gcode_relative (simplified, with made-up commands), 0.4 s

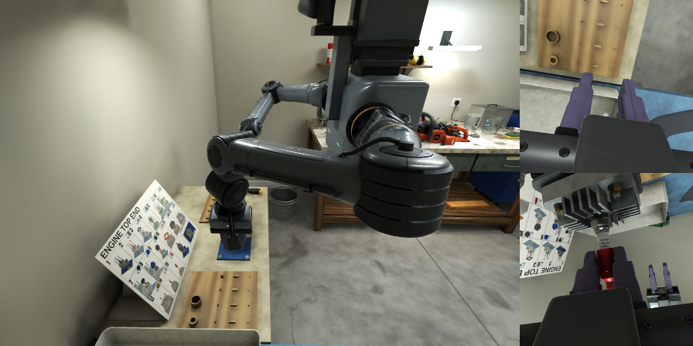R 438 -8 268, 21 80 -57, -97 25 0, 18. L 399 325 303, 0 -26 -97, -100 0 0, 30. Base. Camera 326 835 772, 1 -89 -46, -100 -2 0

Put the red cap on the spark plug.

T1 G91 G1 X0.0 Y0.0 Z0.0 A0.0 B0.0 C0.0 S32.8
